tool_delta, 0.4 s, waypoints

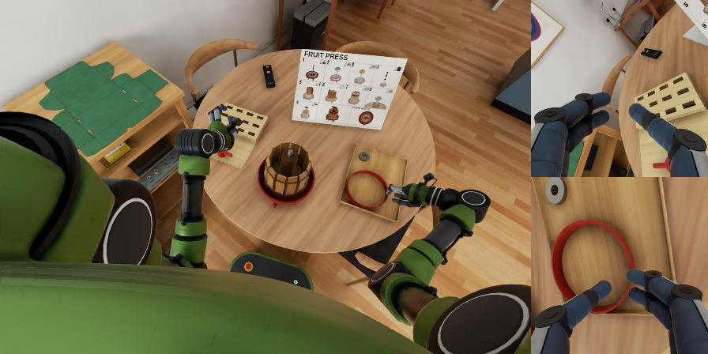R 480 811 306, -20 93 32, 83 33 -45, 18, tips 0 -18 146, 12 16 146, -12 17 146. L -134 611 517, 0 31 95, 59 76 -25, 20, tips 0 19 146, 12 -19 147, -12 -18 147. Base. Camera 1619, 0 90 43, 100 0 0

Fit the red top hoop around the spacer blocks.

R497507520508484516501t500500500i500501500m500500500 L450469500502465451501t500500500i500500500m500500500 B500500500
